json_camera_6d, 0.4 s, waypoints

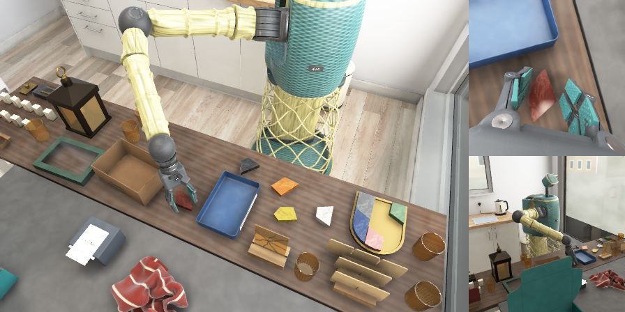R -182 160 1108, 20 81 56, -85 43 -31, 64. Base. Camera 1002, -2 -62 -78
{"arm": {"position": [-0.182, 0.160, 1.108], "rotation": [0.491, 0.408, -0.770, -0.848, 0.427, -0.314], "gripper": 0.064}, "base": [0.000, 0.000, 0.000]}

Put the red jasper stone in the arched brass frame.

{"arm": {"position": [-0.182, 0.160, 1.108], "rotation": [0.490, 0.408, -0.771, -0.848, 0.428, -0.313], "gripper": 0.042}, "base": [0.000, 0.000, 0.000]}
